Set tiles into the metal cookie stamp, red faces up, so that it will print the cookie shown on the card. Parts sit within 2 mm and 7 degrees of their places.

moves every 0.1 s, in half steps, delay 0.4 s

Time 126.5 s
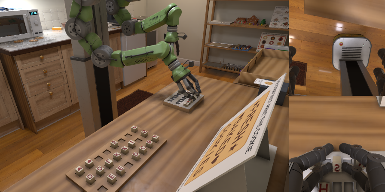C527 R556611471557571458441500419006t518489647i518511647m482514647r482485647e444574506 L537592561500600500454500411126t518574647i518426647m482426647r482574647e475554598

Rt500506496i500489494m500488496r500512496
Rm500489496r500511496
Rt500501499i500496498m500496499r500505499
R498494500
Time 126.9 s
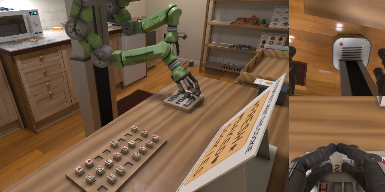C527 R556611471557571458441500419000t518493647i518507647m482515646r482484646e444574506 L537592561500600500454500411126t518574647i518426647m482426647r482574647e475554598

R498490500
R498486500
R498482500502500500500r500505498
R500482500506500508500
R504484498512500518500
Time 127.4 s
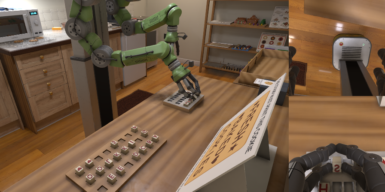C527 R556611471557571458441500419000t518492646i518505646m482514646r482485647e444574506 L537592561500600500454500411126t518574647i518426647m482426647r482574647e475554598

R508488494518502524500
R508494494520502528500
R508498494520500530500
R506500496522500530500
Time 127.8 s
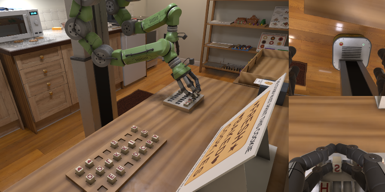C527 R556608471555573460441500419000t518492646i518505646m482514646r482486646e445573506 L537592561500600500454500411126t518574647i518426647m482426647r482574647e475554598

R506500494522502530500
R506502494522502530500
R506504496522500530500
R506506496520500528500
